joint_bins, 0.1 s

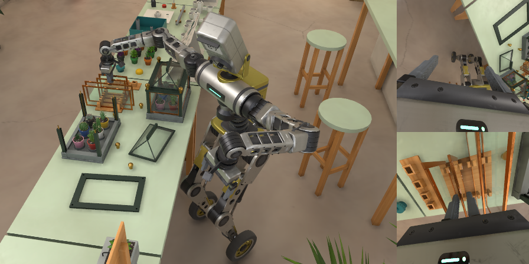R joints 75 96 -88 68 -85 79 -164, 271 -678 132, -2 -2 -100, 70 71 -3, 19. L joints -35 117 51 83 -54 100 -162, 420 375 382, 0 -26 -97, 0 -97 26, 110. Torso joints 397. Base. Camera 994 979 1315, -48 -58 -66, -79 61 4

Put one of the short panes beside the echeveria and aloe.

128 128 128 128 128 128 128 43 128 128 128 128 128 128 128 255 128 128 128 128
